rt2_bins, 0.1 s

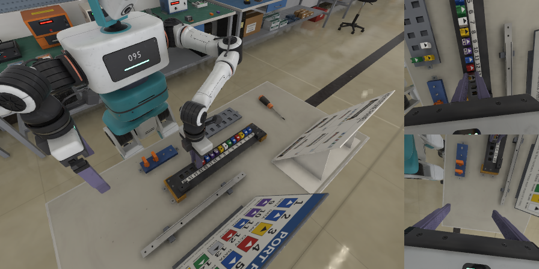R 365 -298 248, 0 0 -100, 99 -12 0, 128. L 463 -17 71, 0 0 -100, 99 -12 0, 21. Base. Camera 750 -260 679, -47 45 -76, 70 71 -1

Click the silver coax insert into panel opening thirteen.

0 128 128 128 128 128 128 0 128 128 124 128 128 128 255 128 128 128
